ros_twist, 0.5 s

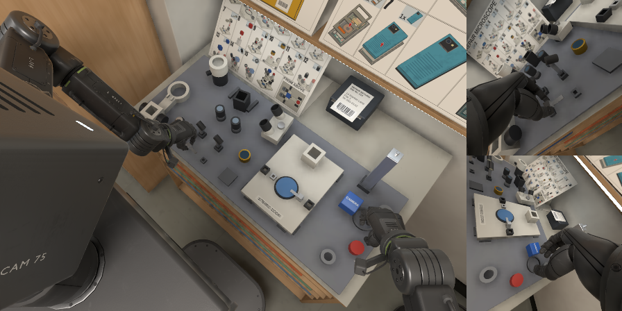R 422 -231 170, 0 0 -100, 76 65 0, 23, tips 12 22 104, 18 58 105, 3 58 105, -10 58 102, -23 60 92. L 335 270 55, 0 5 -100, -100 -1 0, 3, tips 12 -27 105, 14 -48 106, 6 -37 54, -8 -35 48, -18 -34 44. Base. Camera 144 -141 883, 28 32 -91, 68 -73 -5

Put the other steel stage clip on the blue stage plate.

right_twist: {linear: {x: 0.001, y: -0.001, z: 0.000}, angular: {x: 0.00, y: 0.00, z: 0.00}}
right_gripper: {position: 0.024}
right_thumb: {thumb_x: 0.000, thumb_y: 0.000, thumb_z: 0.000}
right_index: {index_x: 0.000, index_y: 0.000, index_z: 0.000}
right_middle: {middle_x: 0.000, middle_y: 0.000, middle_z: 0.000}
right_ring: {ring_x: 0.000, ring_y: 0.000, ring_z: 0.000}
right_little: {little_x: 0.000, little_y: 0.000, little_z: 0.000}
left_twist: {linear: {x: 0.025, y: -0.226, z: 0.026}, angular: {x: -0.04, y: 0.03, z: 0.00}}
left_gripper: {position: 0.000}
left_thumb: {thumb_x: 0.000, thumb_y: 0.000, thumb_z: 0.000}
left_index: {index_x: 0.000, index_y: 0.000, index_z: 0.000}
left_middle: {middle_x: 0.000, middle_y: 0.000, middle_z: 0.000}
left_ring: {ring_x: 0.000, ring_y: 0.000, ring_z: 0.000}
left_little: {little_x: 0.000, little_y: 0.000, little_z: 0.000}
cmd_vel: {linear: {x: 0.000, y: 0.000}, angular: {z: 0.000}}
